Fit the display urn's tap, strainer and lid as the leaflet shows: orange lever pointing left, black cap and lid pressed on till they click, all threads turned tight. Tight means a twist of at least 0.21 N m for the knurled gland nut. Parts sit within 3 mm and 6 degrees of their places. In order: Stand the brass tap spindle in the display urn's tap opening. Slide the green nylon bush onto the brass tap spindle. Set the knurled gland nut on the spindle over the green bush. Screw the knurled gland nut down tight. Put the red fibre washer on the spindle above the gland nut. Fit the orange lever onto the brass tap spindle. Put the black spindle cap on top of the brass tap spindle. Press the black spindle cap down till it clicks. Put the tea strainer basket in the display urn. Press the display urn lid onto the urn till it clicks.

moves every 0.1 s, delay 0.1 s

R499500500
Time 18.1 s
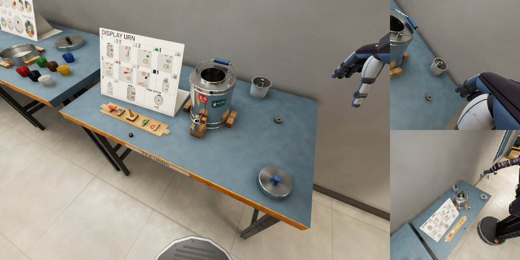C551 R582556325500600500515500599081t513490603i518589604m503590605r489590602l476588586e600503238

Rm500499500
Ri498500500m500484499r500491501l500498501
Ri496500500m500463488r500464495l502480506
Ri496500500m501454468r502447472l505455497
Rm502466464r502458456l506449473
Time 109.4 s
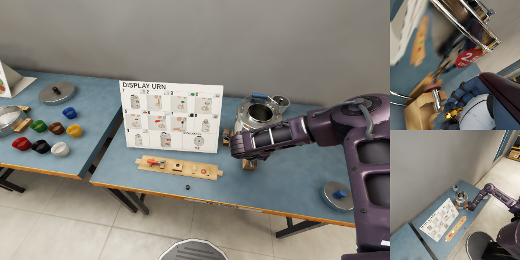C551 R557644331510600500589492546025t512520604i520558606m505557605r492535548l482535543e576556297

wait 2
Rt503514497i498492498m500496499
Rt502511498i499493498m500497499
R498499500500499500500t501504499i500497499m500499499
R498499500500495500500t500499500i500501500m500501500
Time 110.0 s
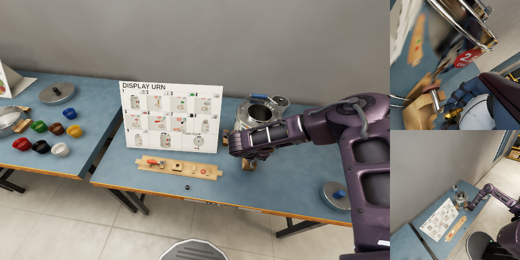C551 R557644332510600499589491544026t512519605i520557606m505557605r492536547l481535543e573556298

R498499500501483499500t500498500i500503500m500503500e505493498
R499499500501468499500t500496500i500505500m500504500
R499500498501454499500t501496500i500506500m500505500r500498502l500500502e529494484
R499500497502446498500t500498500i500504500r500498505l501498504e549508468
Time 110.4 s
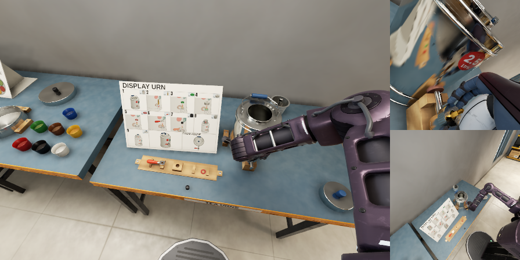C551 R557644332511599502577490563032t512516605i520560606m505560605r492536547l481535543e576554297

R499500496504442499500t500501500i500501500r500499504l500499503e559516454
R500499498504440500500t500501500m501501500l500498504e551508454
R500499499502440500500r500500502l500499503
R499499500499440499500
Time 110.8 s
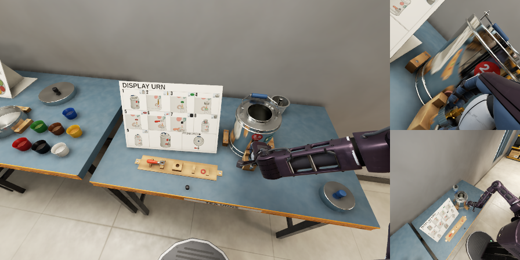C551 R556644332506599513509487599036t513515605i520564606m505563605r492534551l482534547e595556283

R499500500497441499500r500500502
R500499500497441498500r500500502l501500501
R502500499498441498500
R502500499499441498500t500501500r500500502e495524503
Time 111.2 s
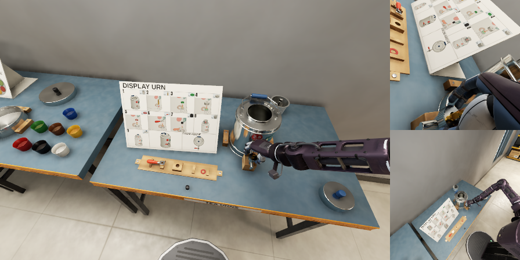C551 R555644332497599512432489573037t513514605i520564606m506564605r492534554l482533549e601554276

R501500500499447499500
R500499499499456500500
R498499499499472501500
hold
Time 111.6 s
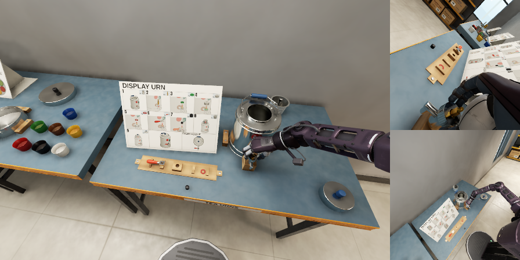C551 R556644332492599507401491508036t513515605i520564606m506564605r492534555l482533550e597562280

R499499498500498500500
hold
hold
hold
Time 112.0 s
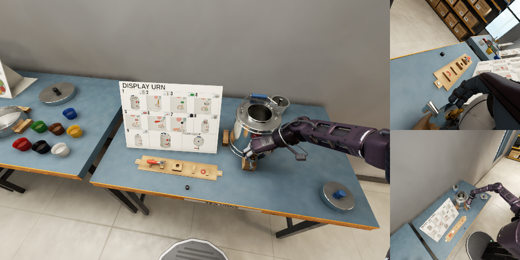C551 R556644332491599505400491497036t513515605i520564606m506564605r492534556l482533550e595563282

R498500500500502499500t500505500i500494500m500495500
R498500500500503499500
R499500500500503500500t500505500i500494500m500495500
R499499499500503500500t500499500i500494500m500495500
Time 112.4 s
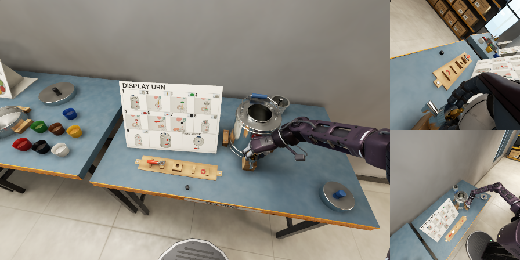C551 R556644332492599505400492500030t513517605i520559606m506560605r492534556l482533550e595563281

R498499499500503500500i499498500m500495500
R498499499500506500500t500506499i499497499m500499499
R499500499500518500500t501515497i499495498m499497498r500500498l500500499
R500500499500533500500t502522495i499492498m499495498l500500498
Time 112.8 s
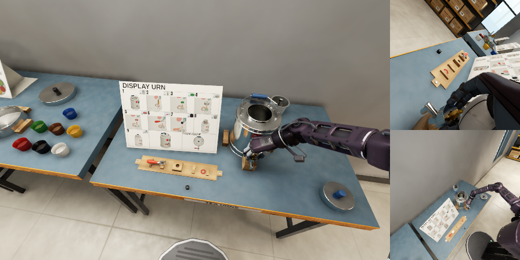C551 R556644332492599506401491505028t513516605i520556606m506557605r492534556l482533550e596563280

R498499499500546500500i499491498m500493498r500500497
R497499500500553500500t503519495i498490497m500492497l501500498
R496499501500558500500r500500498l501500498
R497498502501559500500t504519495r500500498e489481515
